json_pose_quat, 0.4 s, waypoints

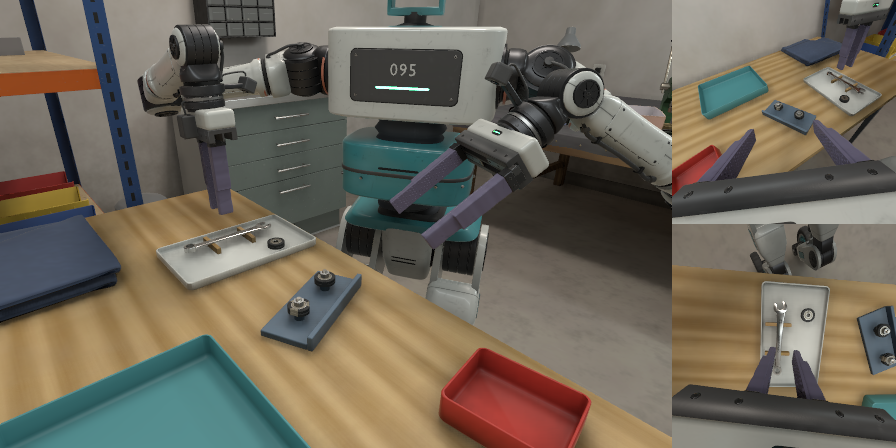R 373 -261 889, 3 7 -100, 56 82 7, 31. L 418 92 936, 45 -65 -61, -82 -57 0, 106. Base. Camera 964 186 1175, -85 -33 -42, -36 93 0
{"right": {"position": [0.373, -0.261, 0.889], "rotation": [0.004, 0.295, 0.955, 0.038], "gripper": 0.031}, "left": {"position": [0.418, 0.092, 0.936], "rotation": [0.206, 0.796, -0.417, 0.388], "gripper": 0.106}, "base": [0.000, 0.000, 0.000]}

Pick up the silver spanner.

{"right": {"position": [0.372, -0.266, 0.876], "rotation": [0.001, 0.248, 0.969, 0.000]}, "left": {"position": [0.423, 0.008, 0.894], "rotation": [0.095, 0.920, -0.191, 0.328], "gripper": 0.103}}
